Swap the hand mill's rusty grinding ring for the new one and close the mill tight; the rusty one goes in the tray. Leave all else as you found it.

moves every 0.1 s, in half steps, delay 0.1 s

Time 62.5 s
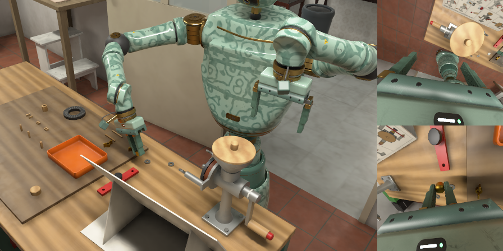C535 R466701494529592473432540561021e439638578 L561625437500600499415500552110e621596468

R446520543527498528500
R445520541525500528500
R449524538522500527500e504478484
R466532527516500518500
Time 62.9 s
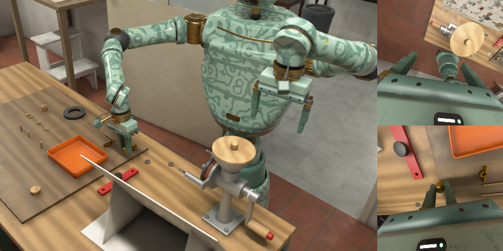C535 R452706504506600494426508566021e439633576 L561625437500600499415500552110e621596468

R485538513509500508500
R497534505503498503500
R500520500
R502508499
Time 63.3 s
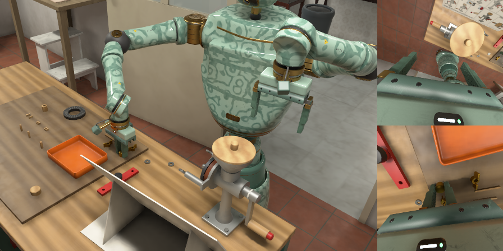C535 R449714507500600501425500566021e440633573 L561625437500600500415500552110e621596468

hold
hold
R501504502500500500523
hold
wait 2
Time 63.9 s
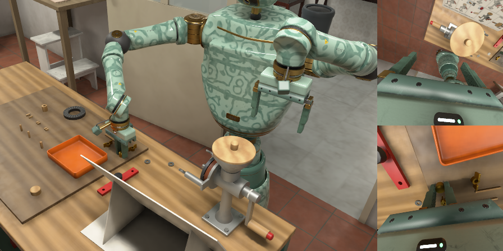C535 R449714507500600501425500566021e440634573 L561625437500600500415500552110e621596468

R502502499
hold
R502498499
R502480499
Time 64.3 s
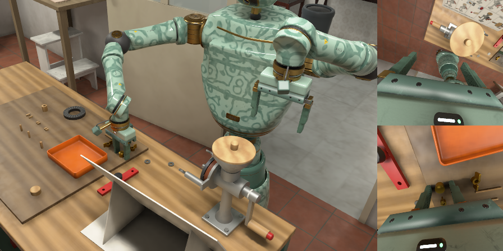C535 R449714507500600501425500566044e440634573 L561625437500600499415500552110e621596468

R505462496497500497500
R524456483490500488500
R545458468481500478500
R553466461478500473500
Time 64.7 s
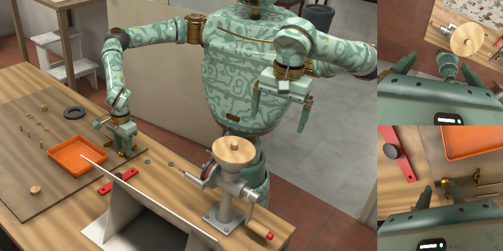C535 R451708505504600497425505566044e439632575 L561625437500600499415500552110e621596468

R555476461476500474500
R557480460476500474500
R557478458475500472500
R557478458475500472500
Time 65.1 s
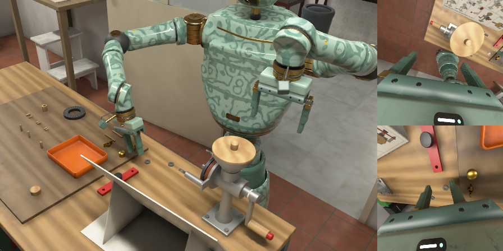C535 R465701495526594477430534562044e439635577 L561625437500600500415500552110e621596468

R557478460475500472500
R557478460475500472500
R557476460475500472500
R555476461475500472500
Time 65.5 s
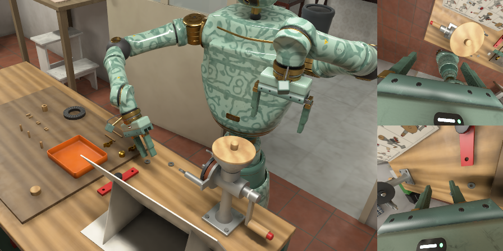C535 R477696485544581461440559553044e440642577 L561625437500600499415500552110e621596468

R553476461475500472500
R555476461475500472500
R555474461475500472500
R553474461475502472500
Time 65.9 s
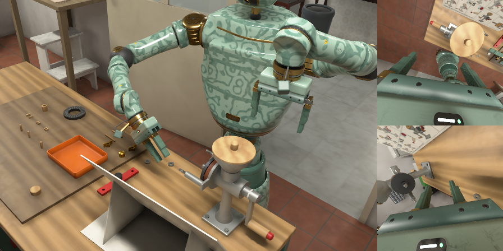C535 R490691476560561448454579540044e442651576 L561625437500600499415500552110e621596468

R551474462475502472500
R554474463475500472500
R552474464475500472500
R552472464475500472500
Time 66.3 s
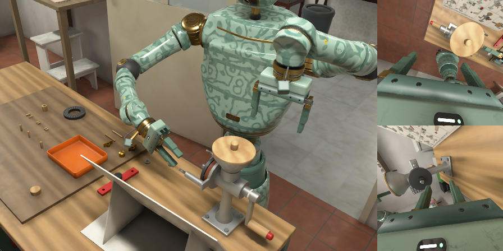C535 R501685468570536438473593524044e448661573 L561625437500600499415500552110e621596468

R552474464476500474500
R552474464476502474500
R552474464478502475500
R548482465484500482500
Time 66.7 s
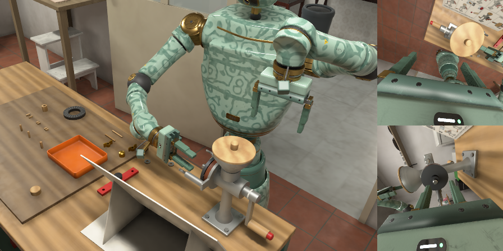C535 R513679459575509434493600506044e459674567 L561625437500600499415501552110e621596468

R544492466491500490500
R537496470
R529498477
R517498487
